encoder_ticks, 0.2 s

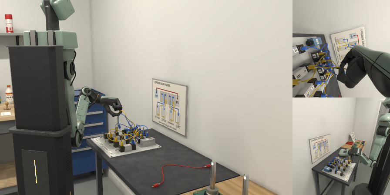R joints -8 7 127 -60 -97 -1, 513 -148 184, -17 -66 -73, 84 -48 24, 0, tips 22 47 129, 25 62 131, 8 54 76, -13 52 68. Torso joints 668. Base. Camera -1187 -768 651, 95 24 -19, 25 -97 0
1954,2130,3487,1360,943,2038,0,22,47,129,25,62,131,8,54,76,-13,52,68,668,0,0,2048

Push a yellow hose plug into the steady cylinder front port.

1964,2156,3514,1361,918,2021,0,24,61,121,28,48,121,8,53,77,-13,51,68,668,0,0,2048
